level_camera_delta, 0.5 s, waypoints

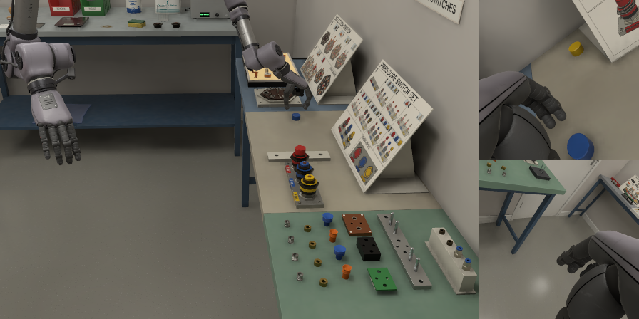R -413 568 1070, 0 100 0, 55 0 -83, 96, tips 15 -12 123, 26 105 124, 5 106 125, -16 106 122, -40 102 103. L 221 726 1724, 0 100 0, -99 0 -16, 51, tips 15 -14 125, 23 -80 126, 5 -80 125, -11 -40 66, -27 -38 60. Base. Camera 781, 1 49 87, 100 -1 0

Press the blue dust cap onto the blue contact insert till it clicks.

R500500500500500500500t500500500i500500500m500500500r500500500l500500500 L502521497500500500490t500495500i500505500m500505500r500500500l500500500 B500500500
